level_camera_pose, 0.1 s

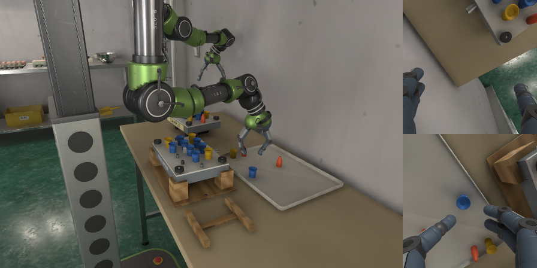R 187 421 861, -9 100 1, -99 -9 5, 40, tips 0 -29 146, 12 28 147, -12 28 146. L 62 295 1528, -1 100 0, -98 -1 18, 126, tips 0 75 145, 12 -74 147, -12 -74 147. Base. Camera 535, 0 38 92, 100 -1 0
R547605465491600501401491505040t500500500i500500500m500500500 L515574632499600500402499518126t500500500i500500500m500500500 B500500500

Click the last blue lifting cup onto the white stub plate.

R549615465492600501401492509040i500501500
